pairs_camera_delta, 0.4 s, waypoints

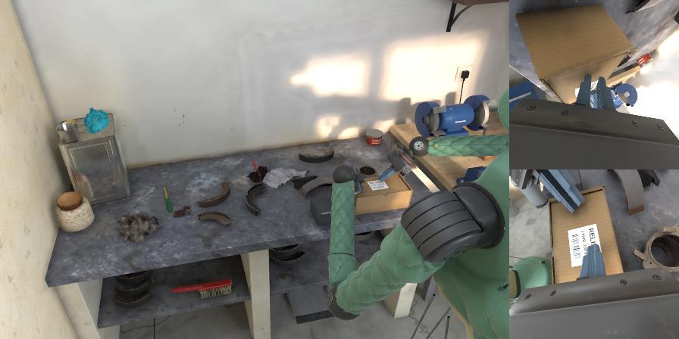R 568 39 1836, -67 66 33, -18 -58 79, 0. L 462 67 1805, 53 20 83, -16 -93 33, 12. Base. Camera 1209, -4 -82 -57

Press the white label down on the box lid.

R: position x=-54 y=+9 z=-6 | L: position x=+0 y=+3 z=+3 rotation rx=-0.2 ry=-0.2 rz=+0.2 grip=+1 | base forward=+0 left=+0 turn_left=+0.0
